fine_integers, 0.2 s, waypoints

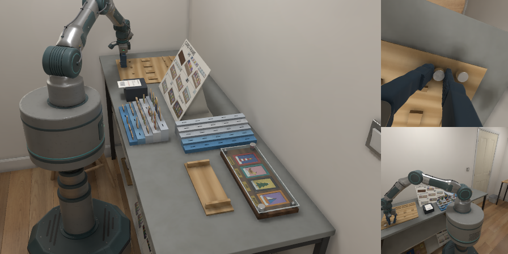R 262 695 20, -2 14 -99, -10 98 14, 24. Base. Camera 314 -1613 974, 14 84 -52, 99 -14 3
26179,69516,2011,1660,-31161,-2196,2410,0,0,0

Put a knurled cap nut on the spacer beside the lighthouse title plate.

26203,69563,3635,1661,-31166,-2207,1934,-2,10,1
